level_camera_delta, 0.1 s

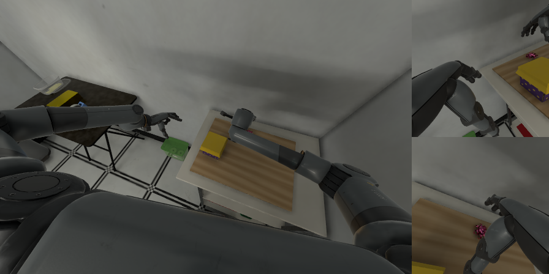R 185 606 461, -6 100 5, 62 0 79, 96, tips 17 -37 106, 32 130 106, 6 131 107, -21 131 104. L -180 600 452, 44 90 -4, -47 19 -86, 96, tips 17 13 122, 29 -106 123, 6 -107 124, -13 -40 66. Base. Camera 1599, 0 84 55, 100 0 0

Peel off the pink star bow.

R546501521498509499500t500500500i500500500m500500500r500499500 L478501514499515507500t500499500i500500500m500500500r500500500 B500500500
